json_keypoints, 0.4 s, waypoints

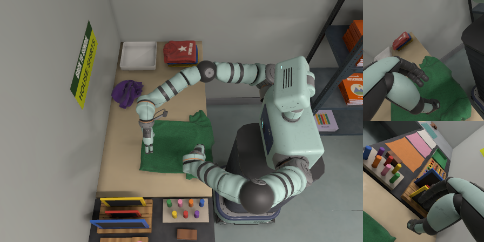R 595 31 1068, 0 -1 -100, 7 100 -1, 34, tips 13 16 105, 18 63 105, 3 63 105. L 367 90 1071, -22 0 -98, -1 100 0, 36, tips 13 -15 105, 18 -64 105, 3 -63 105. Base. Camera 450 542 2129, 1 -52 -86, -100 1 -1
{"right": {"points": [595.0, 32.1, 1188.0, 593.0, 4.3, 1068.2, 596.7, 58.4, 1067.8], "thumb": [12.7, 15.9, 104.6], "index": [17.8, 63.0, 105.3], "middle": [3.2, 62.6, 105.3]}, "left": {"points": [392.8, 90.8, 1188.6, 366.6, 118.3, 1071.3, 367.2, 62.2, 1071.4], "thumb": [12.7, -14.8, 104.6], "index": [18.0, -63.7, 105.2], "middle": [3.2, -63.3, 104.9]}, "base": [0.0, 0.0, 0.000]}

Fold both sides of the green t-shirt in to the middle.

{"right": {"points": [596.2, 33.0, 1084.3, 592.9, 4.8, 964.6, 596.6, 58.9, 964.0], "thumb": [12.7, 16.0, 104.6], "index": [17.8, 62.9, 105.3]}, "left": {"points": [394.6, 91.6, 1085.7, 367.2, 118.7, 968.6, 367.8, 62.5, 969.0], "thumb": [12.7, -14.9, 104.7], "index": [18.1, -64.6, 105.4]}, "base": [0.0, 0.1, 0.000]}
